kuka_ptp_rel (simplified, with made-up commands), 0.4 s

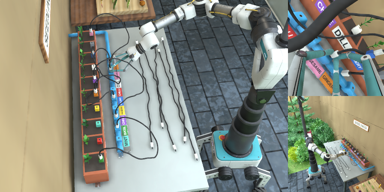R joints 65 50 -77 77 -130 23 -83, 808 -241 870, 82 22 -53, 44 -84 33, 9, tips 0 -13 198, -4 9 194, -9 6 198. Torso joints 360. Base. Camera 617 1095 2294, 0 -62 -78, -100 0 0

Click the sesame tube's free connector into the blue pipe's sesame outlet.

PTP_REL {A1 0.03, A2 -0.05, A3 -0.11, A4 -0.21, A5 0.23, A6 -0.15, A7 -0.20}
GRIP(46.1)
SET_thumb({thumb_x 0.0, thumb_y 10.7, thumb_z -6.0})
SET_index({index_x -11.4, index_y -7.0, index_z -7.9})
SET_middle({middle_x 11.4, middle_y -7.3, middle_z -9.1})
